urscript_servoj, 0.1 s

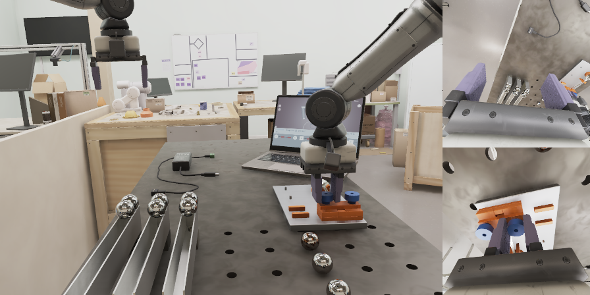R joints 19 65 -76 97 47 -46 -119, 281 -417 1014, 0 0 -100, 27 96 0, 25. L joints 74 7 -97 74 77 -77 69, 542 -34 1242, 0 0 -100, 0 -100 0, 94. Torso joints 742. Base. Camera -298 -71 1262, 95 -22 -22, -23 -97 -4
servoj([0.3389, 1.1308, -1.3181, 1.6944, 0.8283, -0.8115, -2.0706]) # right
rq_move(187) # right
servoj([1.2983, 0.1234, -1.6996, 1.2845, 1.3515, -1.3432, 1.2048]) # left
rq_move(0) # left
set_torso([0.742])
set_base([0.000, 0.000, 0.0000])

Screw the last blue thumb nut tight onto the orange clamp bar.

servoj([0.2637, 1.1181, -1.2148, 1.6952, 0.8208, -0.8427, -1.6067]) # right
rq_move(214) # right
set_base([0.000, 0.000, -0.0002])
